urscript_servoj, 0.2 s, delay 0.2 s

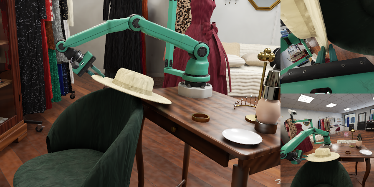R joints 26 64 49 117 90, 428 -206 90, -69 33 -64, 58 -28 -77, 13. Camera 1108 924 382, -61 -75 -27, -78 62 4
servoj([0.4493, 1.1243, 0.8549, 2.0335, 1.5720])
rq_move(224)

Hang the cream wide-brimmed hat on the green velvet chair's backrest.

servoj([0.4509, 1.1424, 0.8527, 1.9908, 1.5641])
rq_move(232)
